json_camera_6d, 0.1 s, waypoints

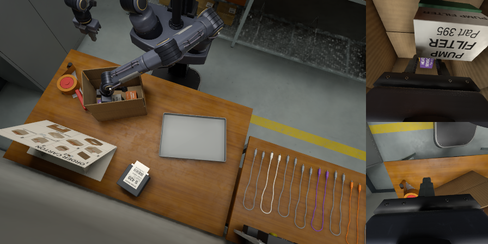R -462 -434 1089, -6 33 94, 95 30 -4, 0. L -435 -110 1156, -42 35 83, 16 93 -32, 46. Base. Camera 1937, 6 -33 -94
{"right": {"position": [-0.462, -0.434, 1.089], "rotation": [0.298, -0.894, 0.333, 0.952, 0.302, -0.042], "gripper": 0.000}, "left": {"position": [-0.435, -0.110, 1.156], "rotation": [0.891, -0.001, 0.454, 0.162, 0.935, -0.316], "gripper": 0.046}, "base": [0.000, 0.000, 0.000]}

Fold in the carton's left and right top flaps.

{"right": {"position": [-0.461, -0.433, 1.089], "rotation": [0.298, -0.894, 0.333, 0.952, 0.302, -0.041], "gripper": 0.000}, "left": {"position": [-0.432, -0.129, 1.099], "rotation": [0.889, -0.007, 0.458, 0.170, 0.933, -0.316], "gripper": 0.046}, "base": [0.000, 0.000, 0.000]}
